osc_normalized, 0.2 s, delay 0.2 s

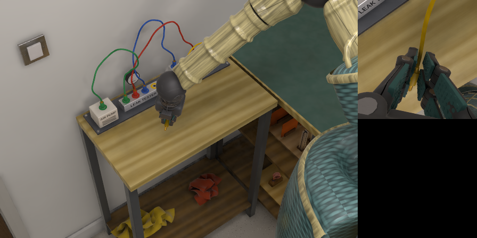R 632 273 96, 34 -4 -94, -52 -84 -15, 12. Camera -449 558 1389, 62 -18 -76, -31 -95 -2

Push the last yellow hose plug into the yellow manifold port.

[0.125, -0.029, 0.028, -0.044, -0.193, 0.098, 1.00]
